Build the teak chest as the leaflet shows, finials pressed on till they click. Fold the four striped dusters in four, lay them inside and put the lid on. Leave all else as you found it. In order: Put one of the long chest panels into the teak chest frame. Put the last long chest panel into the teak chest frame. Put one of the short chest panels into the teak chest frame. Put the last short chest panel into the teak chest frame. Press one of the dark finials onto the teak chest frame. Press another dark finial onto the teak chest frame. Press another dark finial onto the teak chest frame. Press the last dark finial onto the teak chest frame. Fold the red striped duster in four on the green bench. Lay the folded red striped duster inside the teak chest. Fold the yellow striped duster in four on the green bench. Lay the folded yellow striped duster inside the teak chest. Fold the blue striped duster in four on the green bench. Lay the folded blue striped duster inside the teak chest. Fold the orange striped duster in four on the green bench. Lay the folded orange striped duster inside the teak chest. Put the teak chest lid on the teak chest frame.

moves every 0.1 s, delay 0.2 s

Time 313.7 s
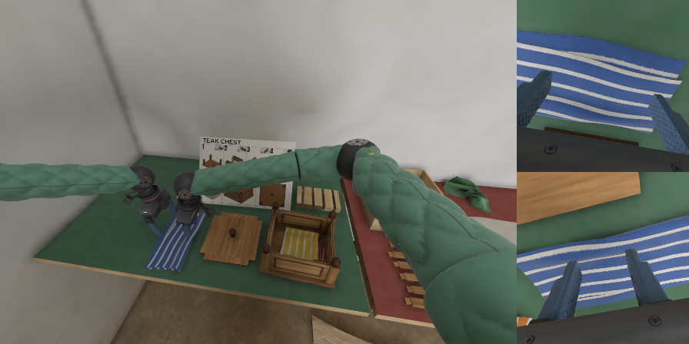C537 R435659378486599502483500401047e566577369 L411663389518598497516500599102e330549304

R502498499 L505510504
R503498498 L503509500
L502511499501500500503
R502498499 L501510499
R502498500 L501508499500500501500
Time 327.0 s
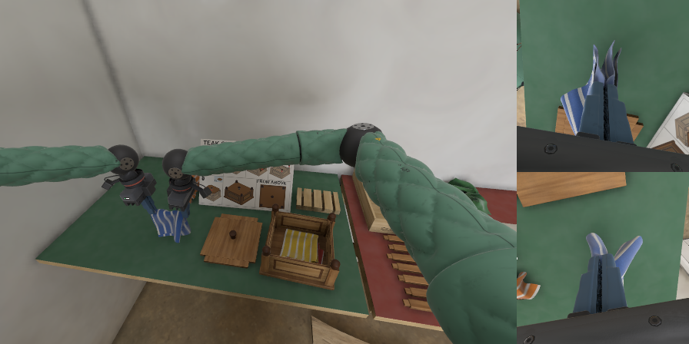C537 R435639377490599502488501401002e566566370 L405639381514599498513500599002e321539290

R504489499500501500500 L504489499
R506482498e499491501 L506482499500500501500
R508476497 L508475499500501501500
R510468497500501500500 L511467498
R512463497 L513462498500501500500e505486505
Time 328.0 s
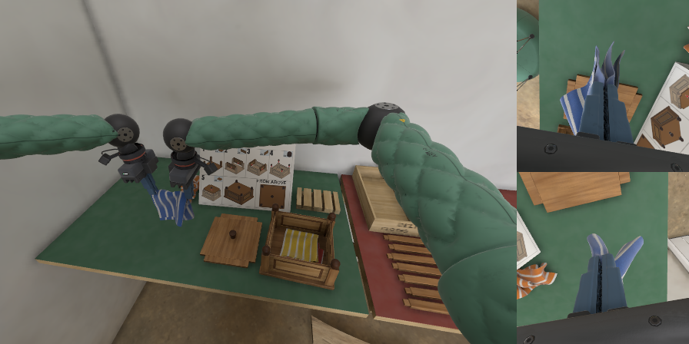C537 R445613375490600503485501401002e577551370 L415613380512599498516500599002e324528292

R545497492e538501492 L545496493500501501500
R545499491500501500500 L545498492
R545498491500501499500 L545498491500501500500e525495530
R544498491 L545498490500501500500
R544498491500501499500 L545498491
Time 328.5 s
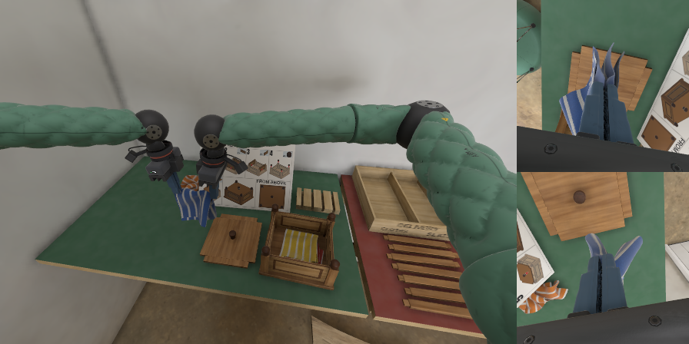C537 R468611370490600502483501401002e599550364 L438611376510599498518500598002e333523304

R545498491e540501484 L545499492500501501500e529498531
R546498491e541500481 L546499492e532497532
R546498492e541502479 L546498492e534497531
R545499492499501500500e539503478 L545498492e534499529
R544498491 L545498491500501500500e534500528
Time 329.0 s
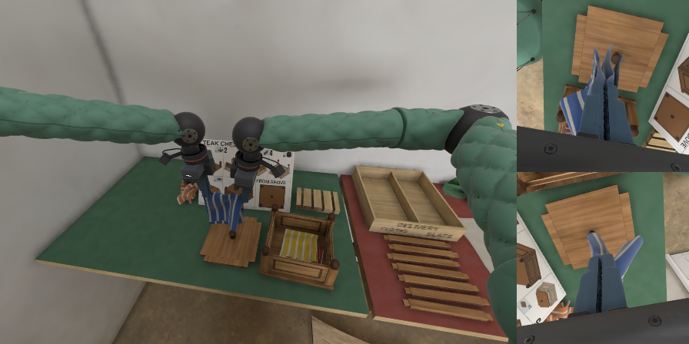C537 R492611366491600502482501402002e622549354 L462611372509600498519500598002e348519319

R544498491500501499500 L545498491e536501528
R544498491500501499500 L544498492501501500500e538501527
R544498491 L544499492e539502526
R544498491500501500500 L544499491500501500500e538502524
R544499491 L544498491
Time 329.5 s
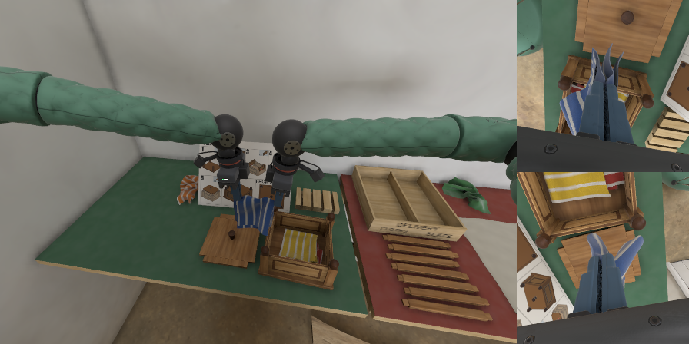C537 R516611362491600502481500402002e644549339 L486611368508600498520500598002e367517333

R543498491500501499500 L543497492
R543498491 L543498492e541504520
R540498492 L540499492500501500500e540503518
R537500492500501500500 L538500492e537504516
R528505493 L529505493
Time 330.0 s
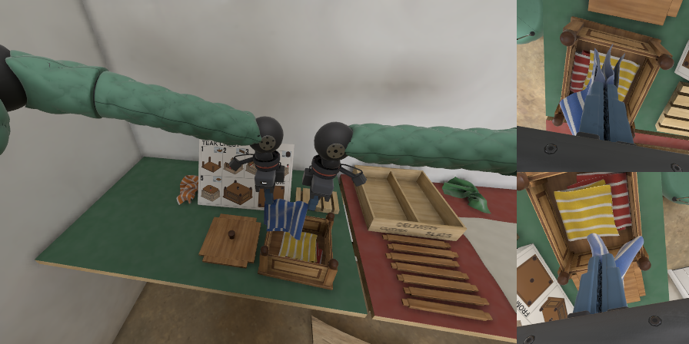C537 R539610358491600502480501402002e663550318 L509611364508600498521501598002e387516343

R518512495 L517512495
R507518497 L507519497
R501523498 L501523498
R499524498 L499523498
R499522498e498506502 L499522497e508516506
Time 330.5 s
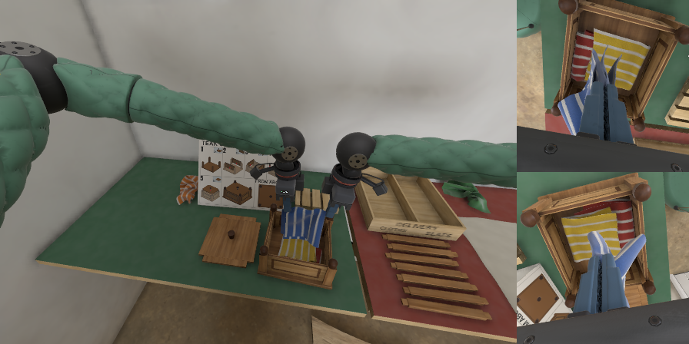C537 R548619356491600502479500402002e669554309 L518619362508600498522501598002e396521348

R500519496 L499520496e507513505
R499517495 L499518495e505512504
R498514491 L498515491e502512503
R496510488 L496510488
R495508486 L495507486
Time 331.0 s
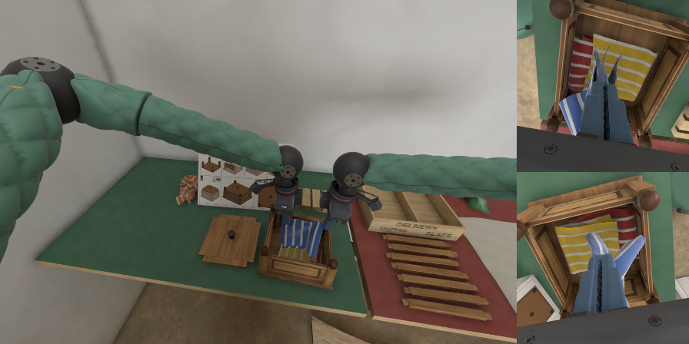C537 R548629354491600502479501402002e669557309 L518630360508600498522501598002e397526349

R495507486 L495506486
R496506486 L496506485
R496505485 L496506485
R496504486 L496504486
R496504487 L496504487
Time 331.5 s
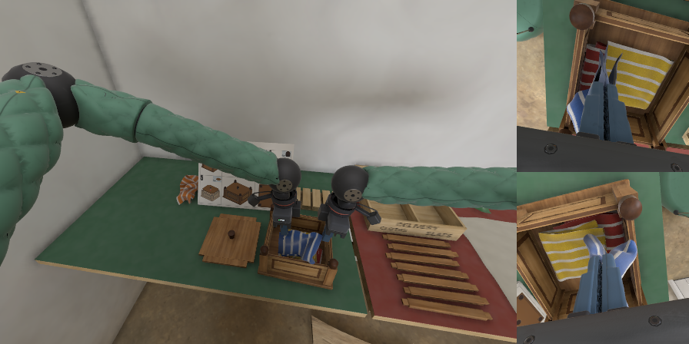C537 R546634347491600503479501402002e669559309 L516634353508600498522500598002e396528349

R497504489499500500500 L497505490
R497506491498500500500 L497506492499501500500
R498508495498500500500 L498508495498500500500
R499510498497500500500 L499509497497500501500e506510504
R499509499497500501500 L499509498497500501500
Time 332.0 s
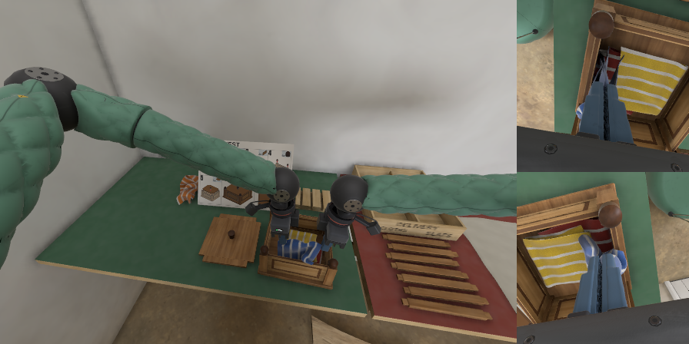C537 R545637343491600501479499402002e669561309 L515638349508600496522502598002e396530350

R499507499498500501500 L499507499
R500504498 L499504499499500500500
hold
hold
L499499498
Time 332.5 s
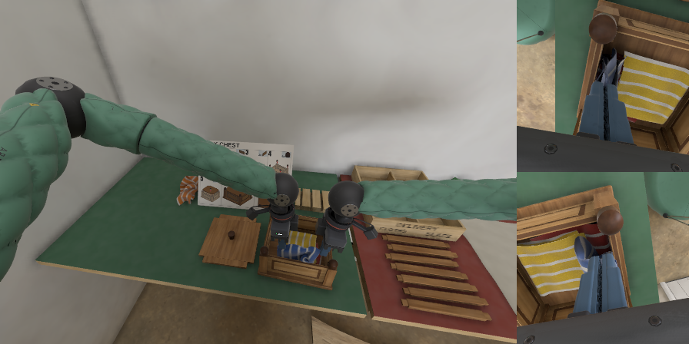C537 R545642342490599497479495402002e668563309 L515642349507600493522505597002e397534350

hold
hold
R498499499 L498499499
R497499499
L498499498
hold
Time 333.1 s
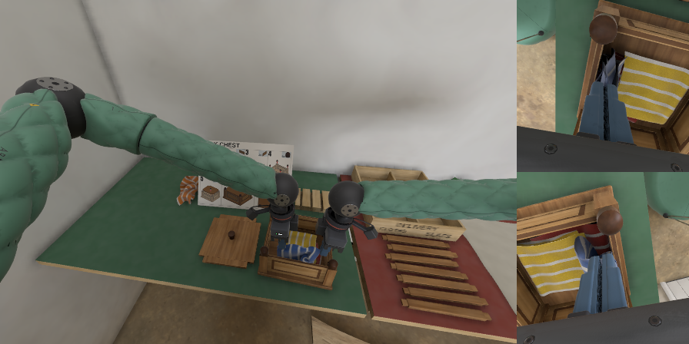C537 R545642343490599497479495402002e668563310 L515643349507600493522505597002e396534350

hold
hold
R499499502 L500500502
R500500506499500500500 L500501506499500500500
R500502510498500500500 L500501510
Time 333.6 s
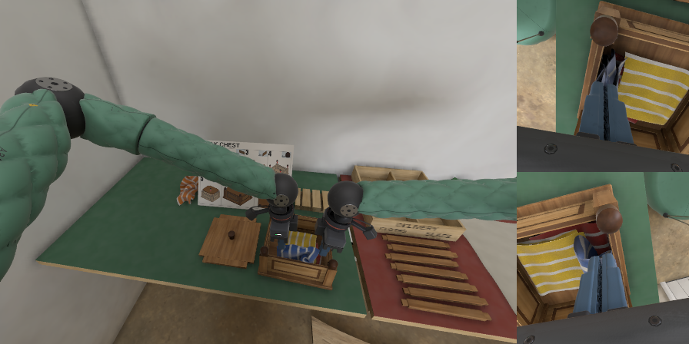C537 R544642343490599497479495402002e668563310 L515643349507600493522505597002e397534350

R501502512 L501502512499500500500
R501502512499501500500 L501502512499500500500
R501502512499500500500 L501502512498500501500
R501502512498500500500 L501502512e508509503
R501502512 L501502511499500500500e506507502
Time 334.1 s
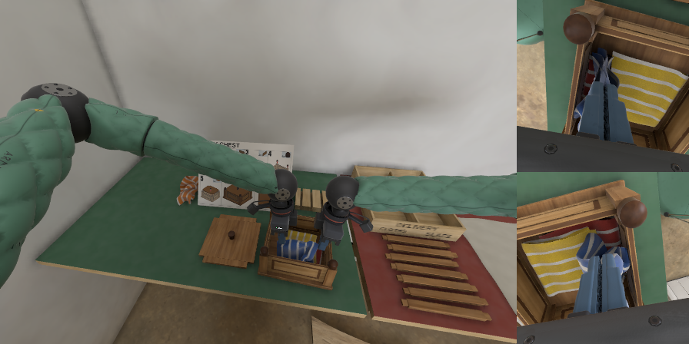C537 R545644350490599494479492403002e667563312 L516645356506599490522509597002e397537351

R500502510499500501500e496499506 L501502510499500500500
R500501507 L500501508
R500499503
hold
hold
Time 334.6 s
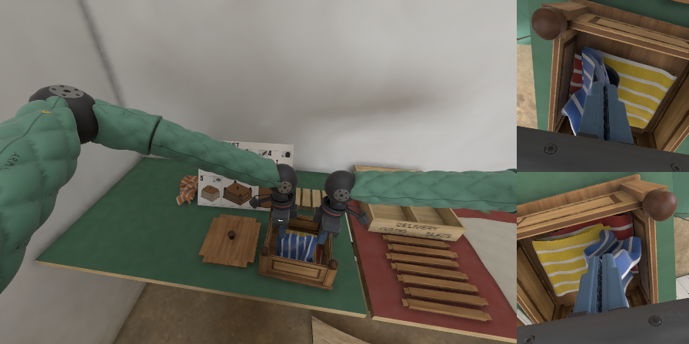C537 R546645355489599492479490403002e666562313 L516646361506599488522510597002e399538351

hold
R499501502499500500500 L500501502499500500500
R500504505498500500500 L500504505498500500500
R500506507498500500500 L500506507498500500500
R501507509498500500500 L501507509498500500500
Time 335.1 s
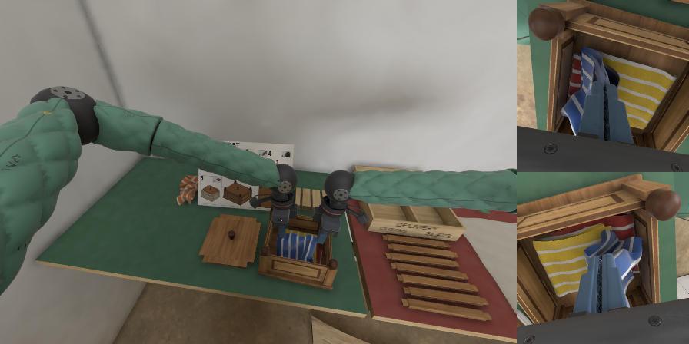C537 R546646356489599491479489403002e665563314 L516647362506599487522512597002e399539352

R501507509498500500500 L502507509498500501500
R501507509497500501500 L501508509497500501500
R501507509 L501508508
R501508509498500500500 L501508509498500500500
R501507509498500500500 L501507509498500500500
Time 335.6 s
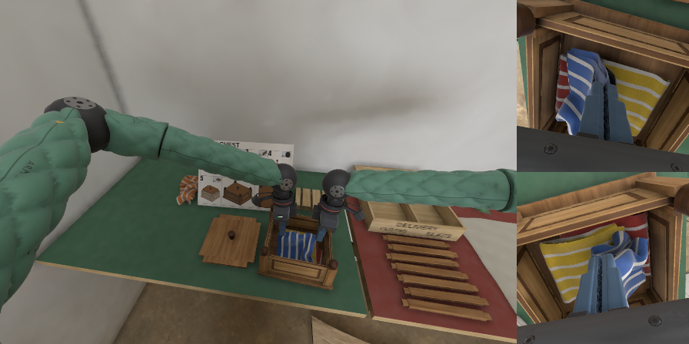C537 R547651362488598487479484403002e663565316 L517652367505598482522516596002e402545352

R501507509498500500500 L501507509498500500500
R501506508498500500500 L501506509499500501500
R501506508 L501506508499500501500
R501506508 L501506508499500500500e510510502
R501505508500501500500 L501506507
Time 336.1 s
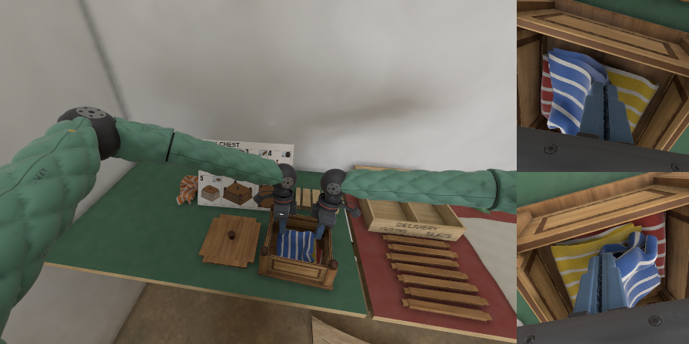C537 R548656367488598483479481404002e661567318 L518656372503598479522520596002e405550353

R501504507499501500500 L501504506
R500503505 L500503505499500500500
R500502502 L500502503
Re497499504
hold
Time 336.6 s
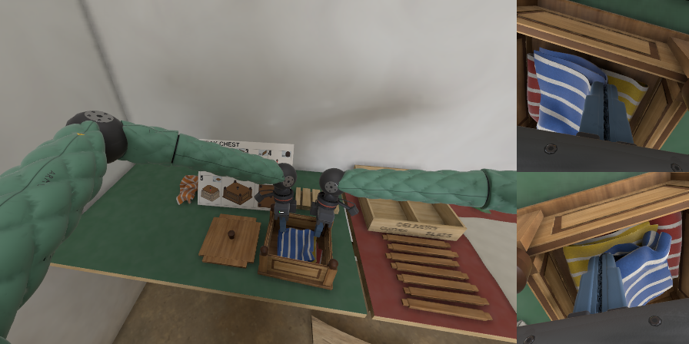C537 R549658370487598482479480404002e660568319 L519659376504597477521521595002e407552353

hold
hold
L499498499
R499498499500500500524 L499498499500500500524
R499498499
hold
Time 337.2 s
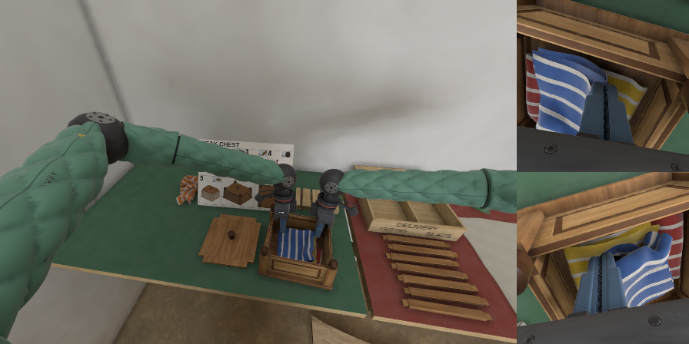C537 R549659370487598482479480404002e660567319 L519659376504597478521521595002e407552354

hold
hold
hold
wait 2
R500495500 L499495500501500500500
R500490500501500500500 L499490501
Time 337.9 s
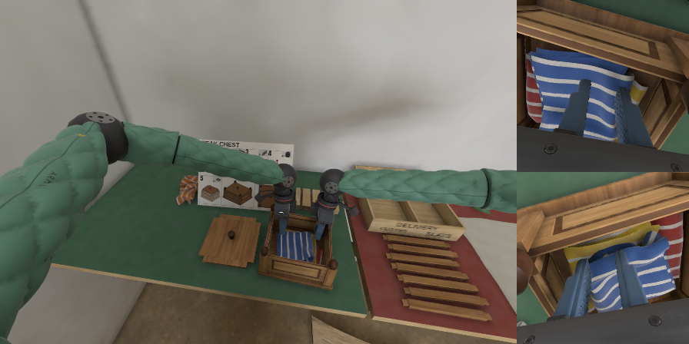C537 R549659370487598482479480404026e660567319 L519659376504597477521521595026e407552354

R501484501502500500500 L499484501502500499500
R501480501503500500500 L498480501503500499500
R501476498504500500500 L497476499504500499500e497487499
R500473494506500499500 L497473496505500498500e495482498
R500469492508500498500 L496469492507500498500
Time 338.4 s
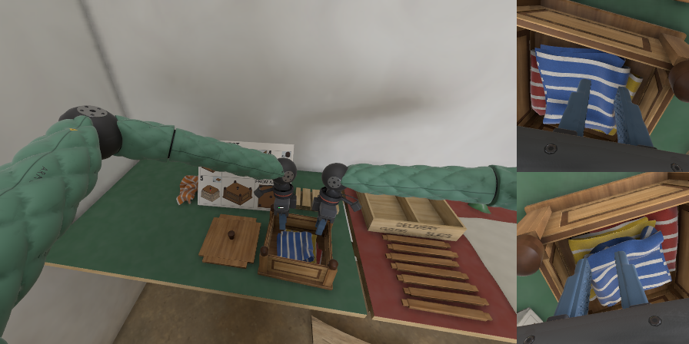C537 R550650371487598486479484404026e662564317 L519651377505598482522517596026e404546353

R500468489508500499500e505489493 L495468490508500498500
R499470490507500499500 L495470491508500498500
R499476491506500499500 L496476492506500498500
R499482494505500499500 L497482495504500498500
R499489496 L498489496502500499500
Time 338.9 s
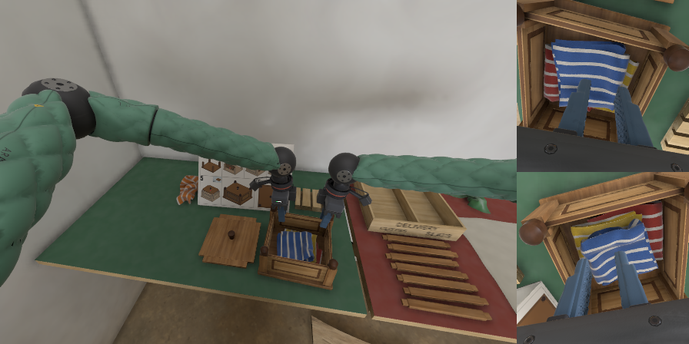C537 R550635367489599500478498402026e667558312 L517636374509600496522502598026e397532350

R499495498501500500500 L499494498
hold
hold
R499498498
hold
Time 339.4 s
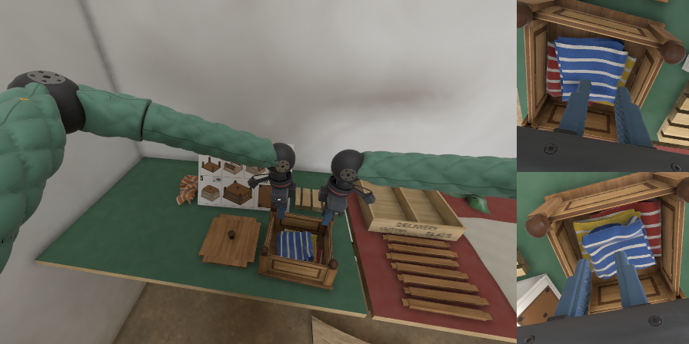C537 R550633366489599503478500402026e668558310 L517633373510599497522501598026e396531349

R499498498
R499498498
R499498498 L498498499
hold
hold
hold
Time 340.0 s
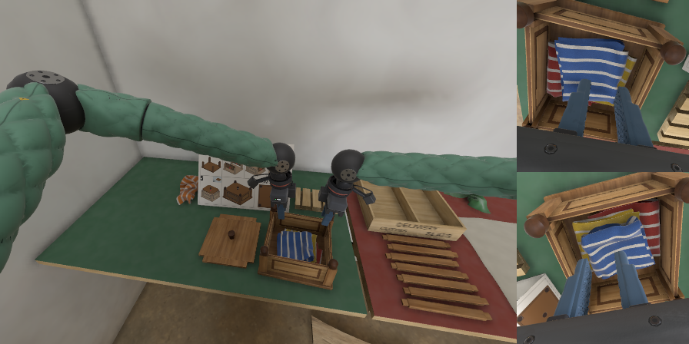C537 R550632366489599503478500402026e668558310 L516633373510599497522501598026e396531349

R498498499 L496498500
R497498499500501499500 L490498501501499500503
R496498499500502499500 L482497504501499501500e491499497
R494498500500502500503 L476496507500498501503e489499496
R493498500500503500500 L469495510500497502500e483500494
R492498501500504499500 L462495511500497502503e479500492
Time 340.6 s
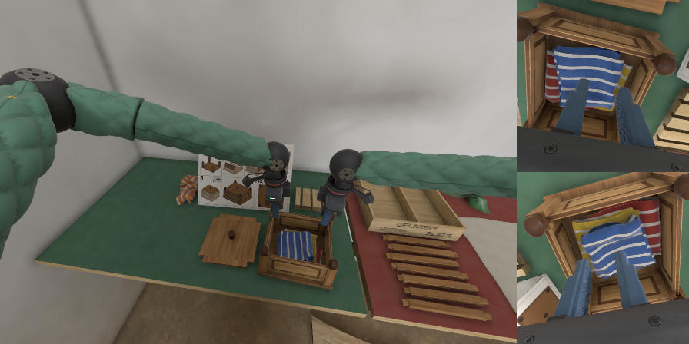C537 R549632366490599503476500403026e667558312 L510632375509600498520500598032e391529347

R491498501500505499500 L456495513501497502500
R490498501499505499500 L451494516501496503504
R489498502499506499500 L451494515500496503500e475499488
R487498503500507499503 L452494515500497503503e475498487
R486497503500508499500 L451494516501497503500e476500487
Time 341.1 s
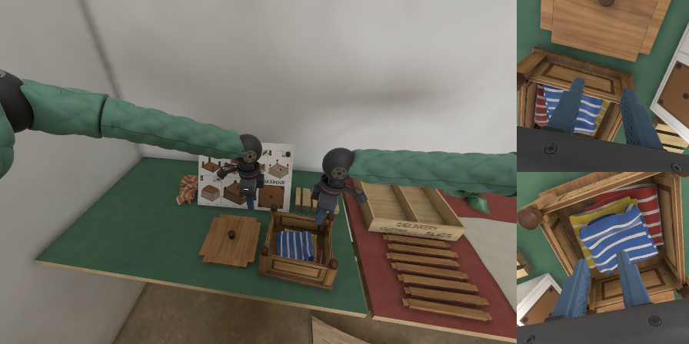C537 R544632367492600502467500406029e663558317 L486630383504600499514500599039e375526340

R484497502499508499500 L451495516501496503500e477501487
R483497503499509499500 L452497518500497502500e479503488
R483498503500509499504 L453501519500498502500e482507490
R484497503500509499500 L455505521e484512492
R484497503499509499500 L456507523500499501503e486513493
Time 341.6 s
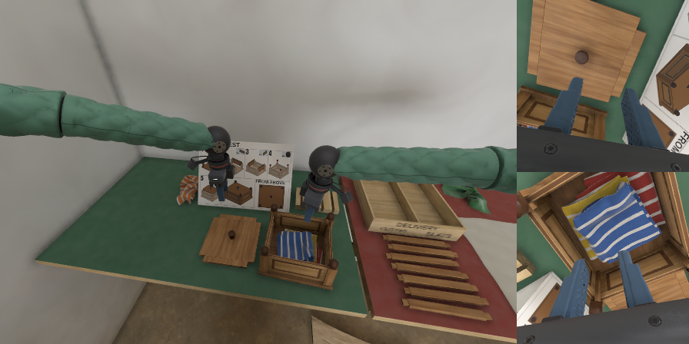C537 R536631370494600503452500412036e657559325 L461629393500600500508500600042e361525331

R483497503499509499500 L456509524e489514495
R483498503500509499504 L457509524501500500500e489515495
R484497503500509499500 L457509524e491514496
R483497502499509499500 L457510524
R483497503499509499500 L456510524
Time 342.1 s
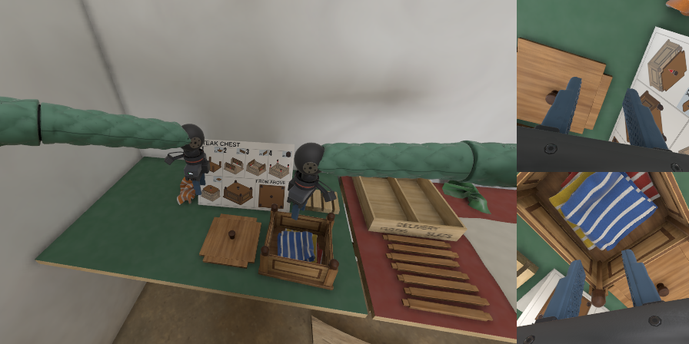C537 R528631372496600502438500421040e649559333 L438634407500600500508500600045e352530326

R484498503500509499503e481500516 L457509524e497516500
R486498502500508499500 L456509525e499516502
R487497502500507499500 L461509522e502518505
R489498502499507499500 L466510520e505517507
R489498501499506499500 L473511517
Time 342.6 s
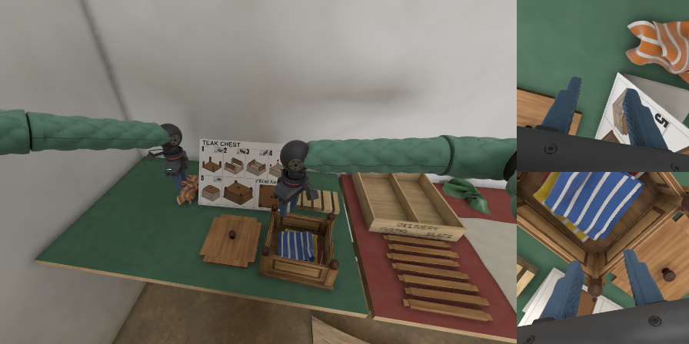C537 R520630374499600502426500432043e642559340 L415640421500600500508500600045e348537323

R491498501500505500500 L483515514
R493498501500504500503 L490518512
R494498500500503500500 L496519511
R495498500500503500500 L499519509e517518515
R497499500 L500515507
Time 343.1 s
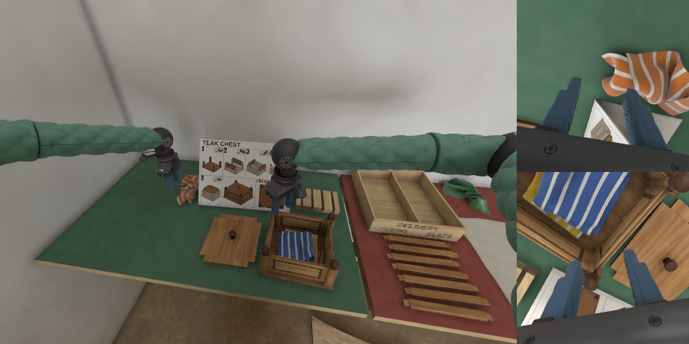C537 R516630375500600501421500439046e637559344 L406650429500600500508500600045e350544325

R498499499500501500500 L499510503
R499498499 L500504501
hold
hold
hold
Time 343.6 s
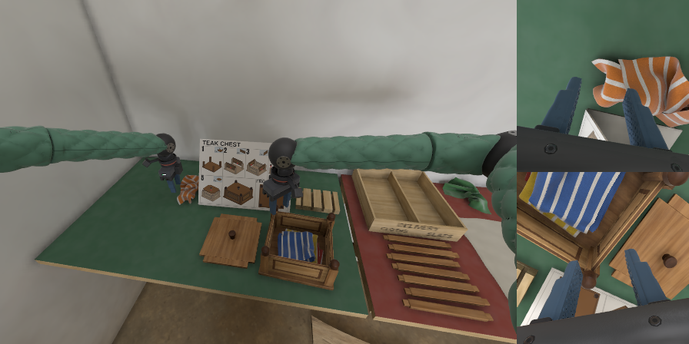C537 R514630375500600500419500441046e636559344 L406655431500600500508500600045e352546327

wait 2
R500499499
R501500499 L501498499
hold
L501498499
R500498499
hold
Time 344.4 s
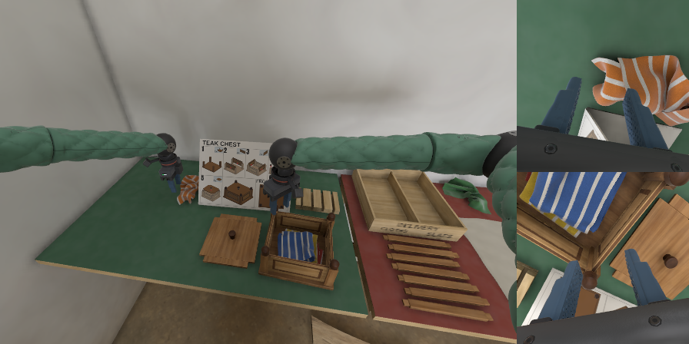C537 R515630375500600500419500441046e637559344 L406655431500600500508500600045e353546328

L500499499500499500500
L500499499500498500500
L500500499500496500500
L500500498500493500500
L500501498500491500500
L499501498500488500500
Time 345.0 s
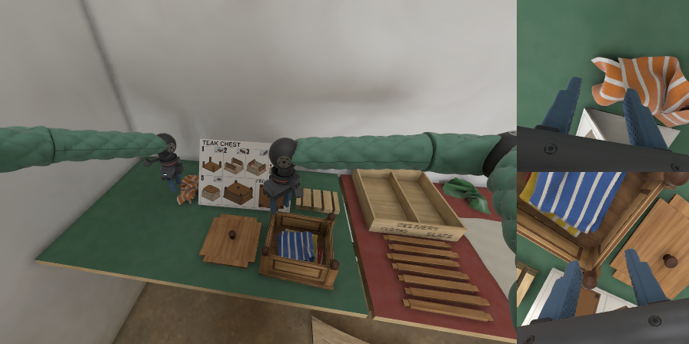C537 R515630375500600500419500441046e637559344 L407655431500600500503500600045e353547328

L500502498500486500500e509507507
L500503498500484500500
L500503498500483500500
L500503498500483500500e510507508
L500502498500483500500
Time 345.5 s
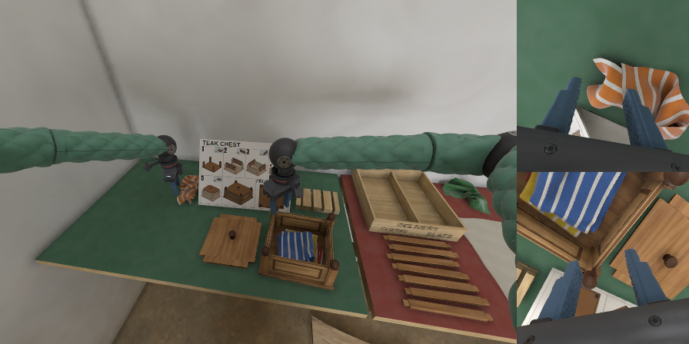C537 R515630375500600500419500441046e637559344 L407657431500600500478500598045e353547328

L500502498500483500500
L499503497500483500500
L499503498500483500500
L500503498500483500500e509505506
L500503498500483500500
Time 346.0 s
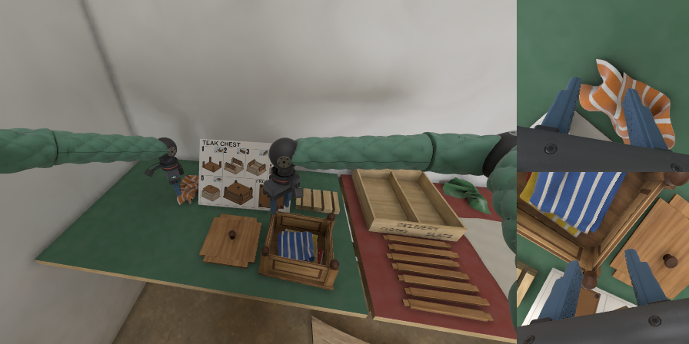C537 R515630375500600500419500441046e636559344 L406660430500600499448500585045e354547328

L500502498500483500503
L500503497500483500500
L500503498500483500500
L500503498500483500500e510506507
L500503498500484500500
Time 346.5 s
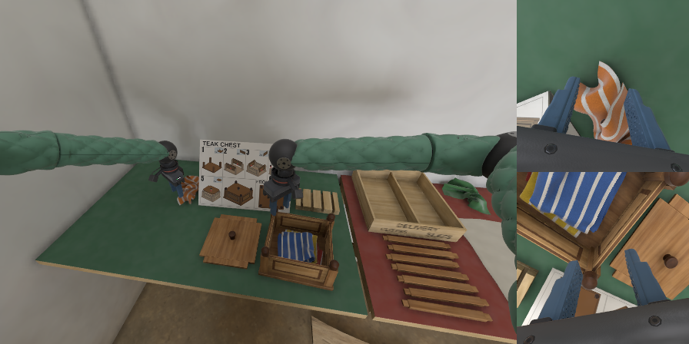C537 R515631375500600500419500441046e636559344 L406663430500600499423500564048e354548329

L500502498500484500500
L500501498500485500500
L500501498501487500500
L500502498501490501500
L500503499500493501500
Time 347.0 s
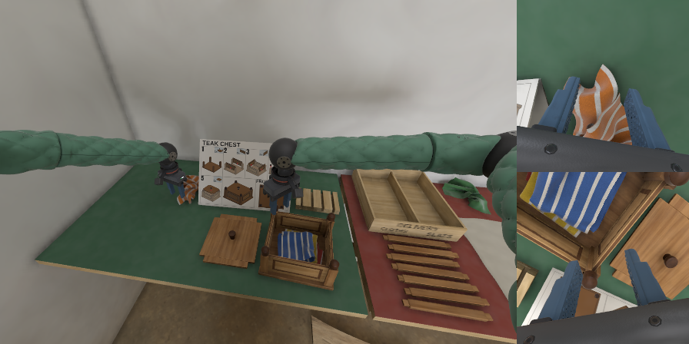C537 R515630375500600500419500441046e636559344 L406664429500600499408501539048e355548329

L500505499500496500500
L500508500
L500510500e512513510
L501509500
L500504500500500500500
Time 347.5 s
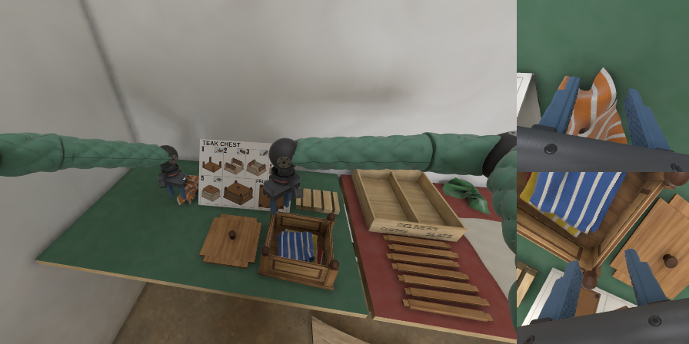C537 R515630375500600500419500441046e637559344 L406668430500600500404500530048e356550330

L499501499
hold
hold
L500498499
L500499499
L500502499
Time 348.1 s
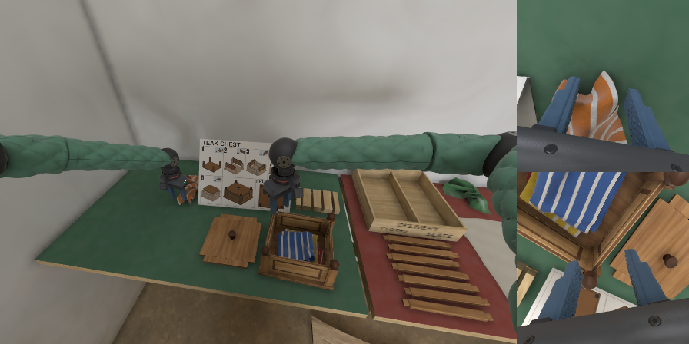C537 R515630375500600500419500441046e637559344 L406670430500600500404500530048e357550331

L500505500
L500507500
L500509500501500500500
L500508499
L500506499
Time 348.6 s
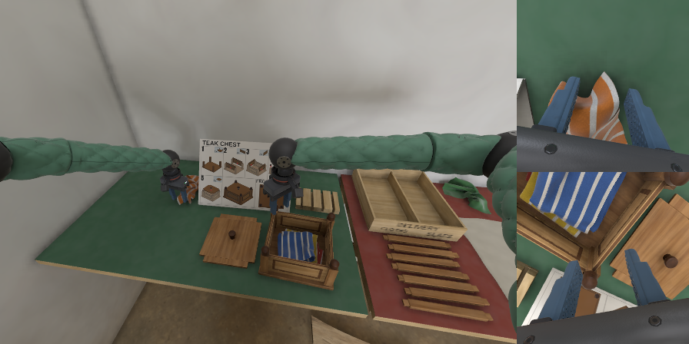C537 R515630375500600500419500441046e636559344 L406674430500600500404500530048e358553331

L500504499
L501503499
L500501499
L500500499
hold
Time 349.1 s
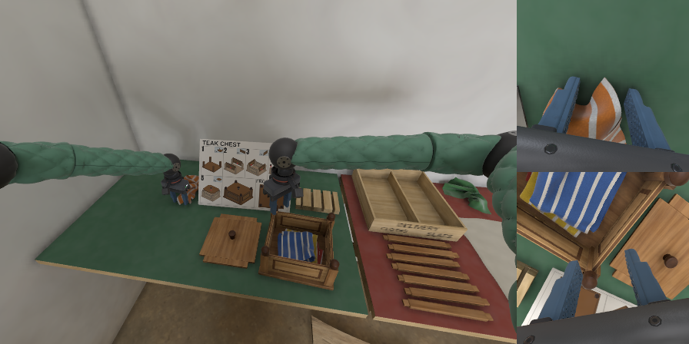C537 R515630375500600500419500441046e637559344 L407677430500600500404500530048e358555332

hold
L500498499500500500493
hold
hold
hold
L500498498500500500494
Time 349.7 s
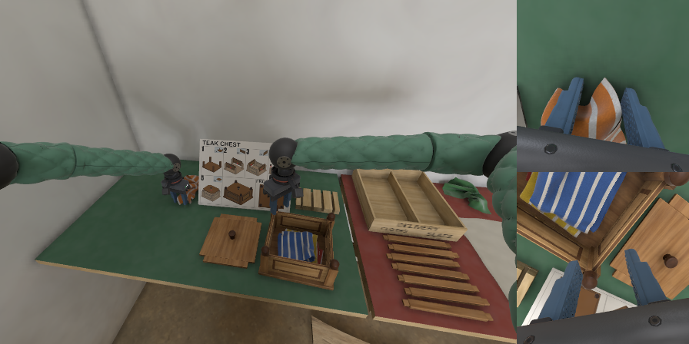C537 R515630375500600500419500441046e637559344 L407677430500600500404500530041e358555332

hold
hold
L500499499500500500493
hold
hold
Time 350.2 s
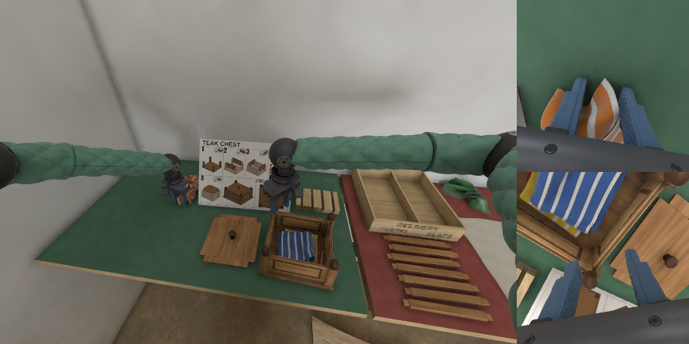C537 R515630375500600500419500441046e637559344 L407677430500600500404500530028e358555332

L500498499500500500493
hold
L500498499500500500493
hold
hold
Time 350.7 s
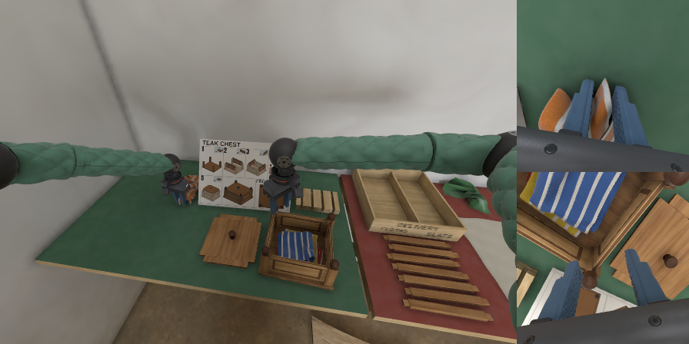C537 R515630375500600500419500441046e637559344 L407677430500600500404500530014e358555332

hold
L499498499501500500493
L499498499501500500493
L500498499500500500505
hold
L500499499
